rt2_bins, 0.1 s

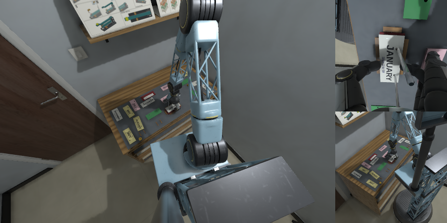R 537 -26 851, -1 1 -100, 95 32 0, 46, tips 0 -38 160, 30 103 174, 0 32 160, -30 103 174. Base. Camera 4 184 1736, 48 -14 -86, -28 -96 0

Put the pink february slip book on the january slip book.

0 128 129 125 128 128 128 203 128 128 129 128 126 129 128 129 129 128 126 129 128 128 128
